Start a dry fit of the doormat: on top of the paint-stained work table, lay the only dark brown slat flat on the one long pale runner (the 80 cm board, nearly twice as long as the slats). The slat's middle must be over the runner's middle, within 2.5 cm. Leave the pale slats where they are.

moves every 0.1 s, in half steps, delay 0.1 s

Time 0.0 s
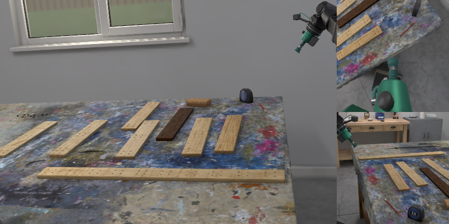C515 R627576726448580529551502586040e654546688

hold
R492502499500498500500
R480502500502496500500
R460504501504494500500
R437508502504490500500
R415512502504486499500
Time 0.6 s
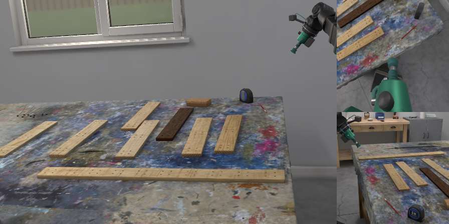C515 R621576726447580528548501588040e651547689

R401514502507484495500
R395514501509484491500
R391518503509484489500
R393520503510486487500
R393522503510486483500
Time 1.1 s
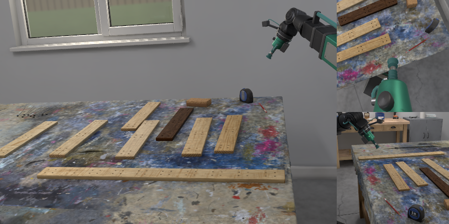C515 R595581726449582526535492593040e630549691

R393522501510488481500
R393524501512488481500
R393526501512490483500
R395528501514490484500
R397530503514490484500
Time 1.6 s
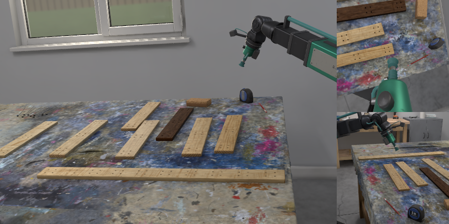C515 R567587727460586530523477595040e601552692

R397532503514490486500
R397532501508490487500
R397536499502490484500
R397538501494490481500
R399542503488488480500
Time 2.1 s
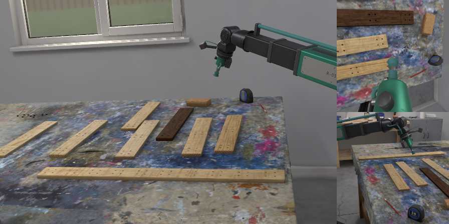C515 R540596727470589533510468594040e573557692

R401544504482488480500
R405546502477490477500
R403552500475490475500
R409556503475490475500
R413564501477490477500
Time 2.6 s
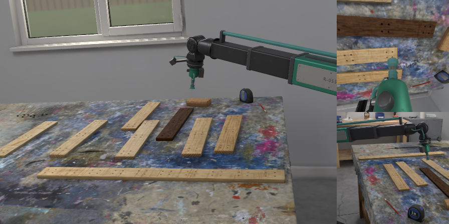C515 R514609728487598514495485599040e542563703

R425566501482492482500
R442568499488494486500
R462560501491496491500
R478548501
R490534499
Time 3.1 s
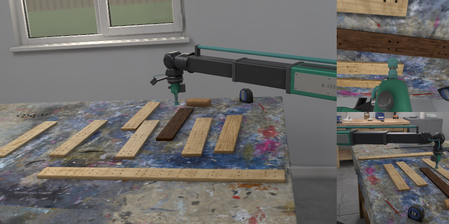C515 R499625729500600500488500599040e518577711

R498518498
R500506500
hold
hold
R500502500
R500512500
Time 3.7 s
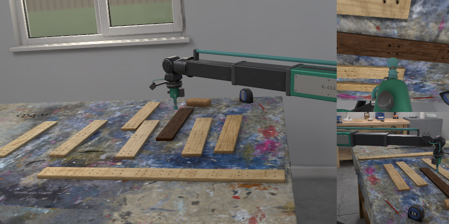C515 R498629729500600500488500599040e516581712

R500524502500500500460
R500538502
R500548502
R500546500
R500540500
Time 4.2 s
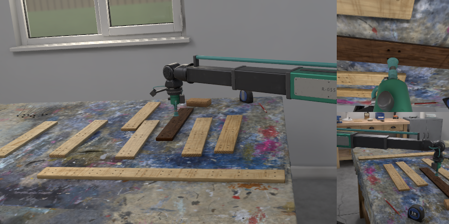C515 R498637729500600500488500599000e516588712

R500530500
R500520500
hold
hold
R500494500
R500480498
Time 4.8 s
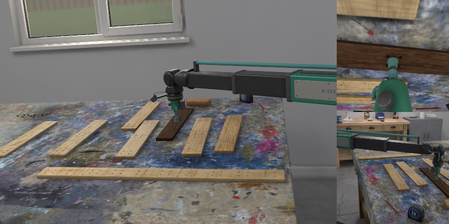C515 R498643729500600500488500599000e516594712

R499456492
R498438482
R495430457500496500500
R491434430500490500500
R490446406500484500500
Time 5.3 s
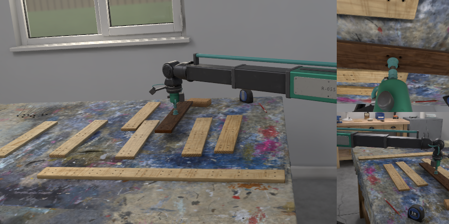C515 R497632725500600500488500599000e516584708

R487462394500478500500
R488474390498470500500
R486484387498466500500
R486492389500462500500
R487496394500462500500
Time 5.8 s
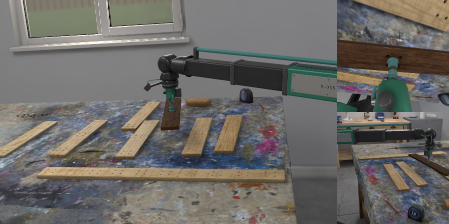C515 R494622698500600500466500594000e514576684

R488496400500460500500
R489498408500462500500
R489498412500462500500
R491498414498462500500
R491498414498462500500
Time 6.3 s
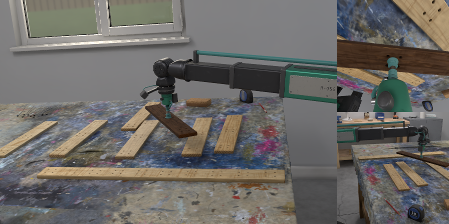C515 R491622672500600501435500576000e513576660

R491498414500462500500
R488498416500462500500
R491500414500460500500
R491500414500460500500
R489498412500462500500
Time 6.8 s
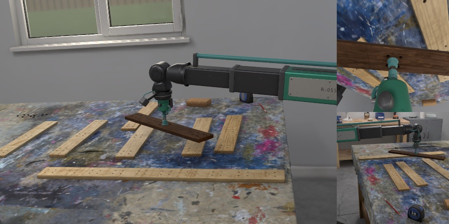C515 R488622650500600500412500548000e511576640

R487498408498462500500
R488500404498462500500
R488502400500462500500
R489504396500462500500
R488508390500464500500
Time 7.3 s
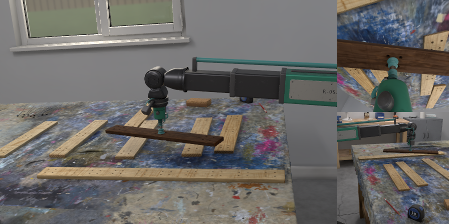C515 R485622625500600500401500515000e509576619

R486514387498468500500
R487522396498476500500
R489532410500482500500
R493540431500488502500
R494542451
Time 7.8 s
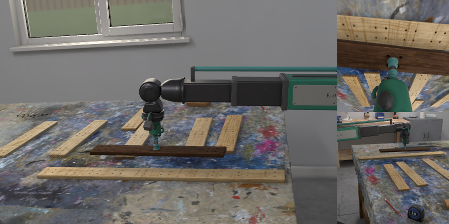C515 R481627598500600500401500489000e506580595

R497534475
R499526490
R500512498
R500504500
hold
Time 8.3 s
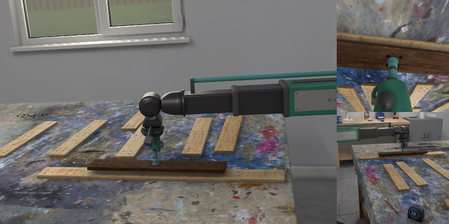C515 R480636591500600500401500487000e506587590

hold
hold
R498502498
R499506496500498500500
R497508494
R497508494
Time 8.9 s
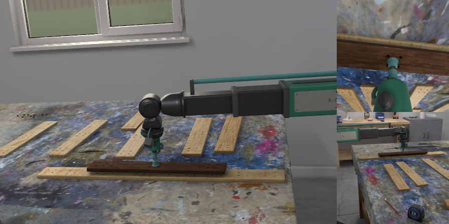C515 R480637591500600500401500486000e505588589

R497510494
R499510496
R500510498
R502510500
R500498500
